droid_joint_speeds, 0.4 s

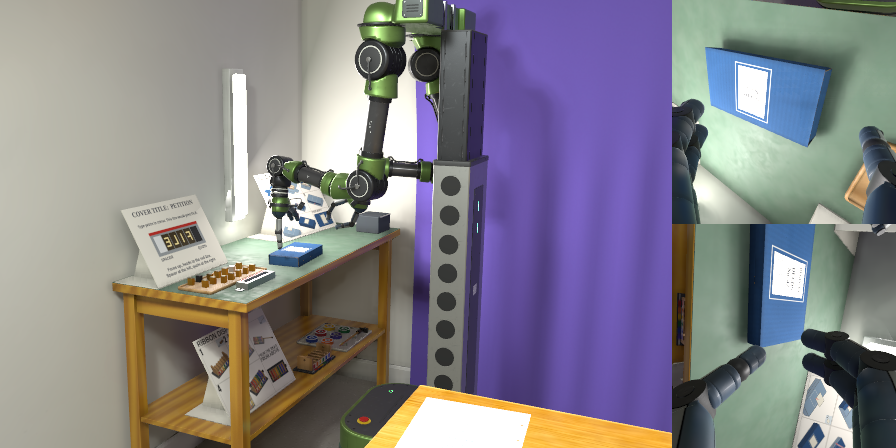R joints -23 -28 122 0 -86 4, 378 -107 136, 70 23 -67, 64 21 74, 30, tips 0 -24 145, 12 23 147, -12 23 147. L joints -11 1 101 -10 -104 -76, 465 99 129, 5 -50 -87, -8 86 -50, 126, tips 0 75 146, 12 -74 147, -12 -74 147. Torso joints 718. Base. Camera -692 2249 618, 40 -90 -19, -91 -41 1

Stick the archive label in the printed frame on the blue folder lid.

done
